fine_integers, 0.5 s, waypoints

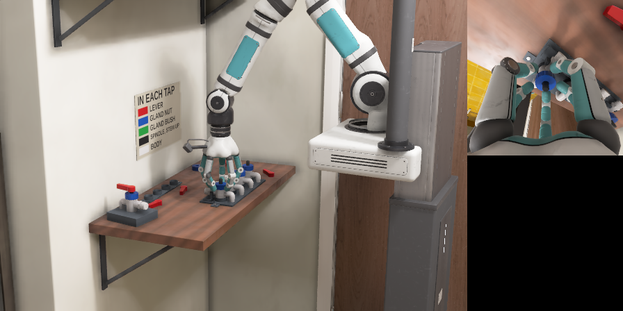R 474 116 56, 0 -1 -100, -21 -98 1, 45, tips 0 -32 147, 29 -12 146, 18 24 146, -15 25 146, -30 -8 146. Base. Camera -485 1873 666, 45 -86 -25, -89 -46 0
47364,11577,5603,31187,-3264,-4,4499,0,-3204,14684,2855,-1228,14634,1774,2428,14604,-1517,2515,14594,-2972,-776,14642,0,0,0

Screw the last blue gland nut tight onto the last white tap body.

47944,10892,7734,30884,-5476,23,4639,0,-3143,14701,2958,-1069,14661,1892,2567,14609,-1738,2604,14629,-3009,-933,14704,-2,2,-3
